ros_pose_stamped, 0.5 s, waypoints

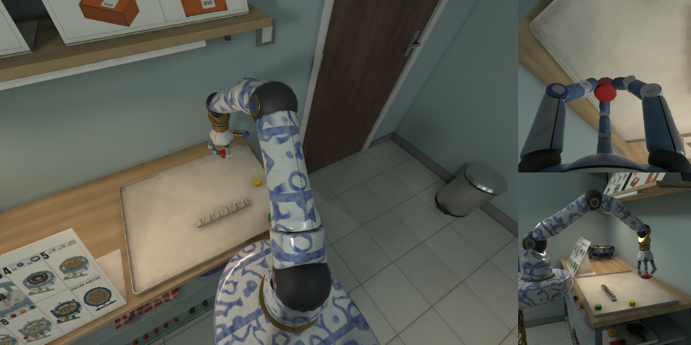R 636 -42 924, 10 1 -100, -53 85 -5, 26, tips 0 -20 146, 19 11 146, -19 11 146. Base. Camera 8 116 1601, 55 -28 -79, -46 -89 0
pose: {position: {x: 0.6364, y: -0.0418, z: 0.9237}, orientation: {x: -0.277, y: 0.960, z: -0.011, w: 0.047}}
gripper: {position: 0.0261}
thumb: {thumb_x: 0.0000, thumb_y: -0.0198, thumb_z: 0.1458}
index: {index_x: 0.0187, index_y: 0.0111, index_z: 0.1456}
middle: {middle_x: -0.0185, middle_y: 0.0110, middle_z: 0.1459}
base: {forward: 0.0000, left: 0.0000, turn_left: 0.000}

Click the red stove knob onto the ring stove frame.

pose: {position: {x: 0.6361, y: -0.0417, z: 0.9240}, orientation: {x: -0.277, y: 0.960, z: -0.011, w: 0.048}}
gripper: {position: 0.0114}
thumb: {thumb_x: 0.0000, thumb_y: -0.0002, thumb_z: 0.1360}
index: {index_x: -0.0060, index_y: -0.0030, index_z: 0.1299}
middle: {middle_x: 0.0064, middle_y: -0.0040, middle_z: 0.1300}
base: {forward: -0.0020, left: 0.0838, turn_left: 0.001}
